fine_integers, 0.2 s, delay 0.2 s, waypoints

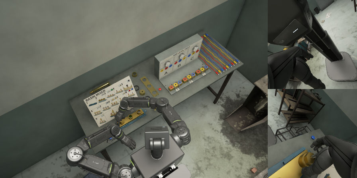R 512 31 75, 0 0 -100, -33 94 0, 60, tips 12 3 104, 20 76 105, 5 76 105, -8 34 56, -18 33 50. L 263 101 219, 1 0 -100, 89 45 1, 78, tips 12 7 104, 18 -82 106, 4 -85 105, -10 -85 102, -24 -85 87. Base. Camera -189 192 1692, 48 -22 -85, -53 -85 -8
51155,3052,7534,5274,-30934,2,6022,1244,304,10433,2012,7604,10533,496,7569,10547,-838,3355,5567,-1756,3302,4977,26301,10113,21947,16361,26710,24,7766,1228,681,10408,1765,-8160,10649,371,-8531,10518,-1025,-8542,10228,-2353,-8474,8749,0,0,0

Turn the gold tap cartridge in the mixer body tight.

48697,5273,7489,5284,-30934,0,6028,1165,303,10418,2009,7622,10532,493,7588,10549,-842,3355,5565,-1818,3305,4937,26272,10046,21960,16421,26726,66,7759,1322,755,10388,1799,-8509,10529,370,-8513,10519,-1029,-8524,10231,-2350,-8502,8793,-88,1,-1
